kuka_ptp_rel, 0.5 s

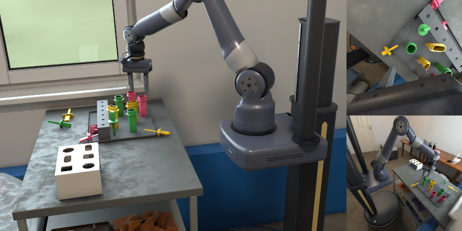R joints 41 37 79 0 65 -102, 427 -315 189, -1 0 -100, 88 -47 -1, 52. Torso joints 519. Base. Camera 588 1259 683, -17 -92 -36, -98 20 -4

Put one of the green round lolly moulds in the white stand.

PTP_REL {A1 -3.20, A2 5.43, A3 -5.84, A4 0.06, A5 0.02, A6 -1.31}
